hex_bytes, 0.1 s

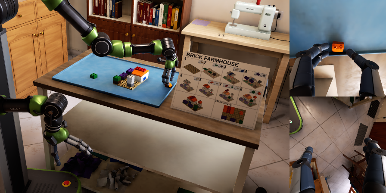R -226 816 937, 51 86 -5, 85 -52 -7, 126, tips 0 -75 146, 12 74 147, -12 74 147. L 193 773 1585, 0 100 0, 52 0 85, 44, tips 0 31 146, 12 -30 147, -12 -30 147. Base. Camera 817, 3 49 87, 100 -7 0

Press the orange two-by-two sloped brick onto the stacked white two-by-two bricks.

8008008008008008000008008008008008008008008008007FE80283B800800800A67800800800800800800800800800800800800
